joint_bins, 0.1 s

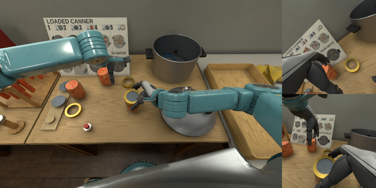R joints 56 42 -80 135 8 -76 120, 426 -45 895, 18 60 -78, 96 -28 1, 93, tips 15 -7 124, 24 101 126, 7 100 125. L joints 93 21 -91 100 48 -83 83, 546 37 944, -1 0 -100, -100 -2 1, 87, tips 15 5 125, 24 -98 125, 6 -98 125. Torso joints 278. Base. Camera 149 -15 1322, 56 -12 -82, -21 -98 0

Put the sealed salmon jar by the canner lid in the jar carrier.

136 122 128 126 140 117 118 247 128 128 128 128 128 128 128 128 128 128 125 130 111 127 125 132 232 128 128 128 128 128 128 128 128 128 128 128 128 128
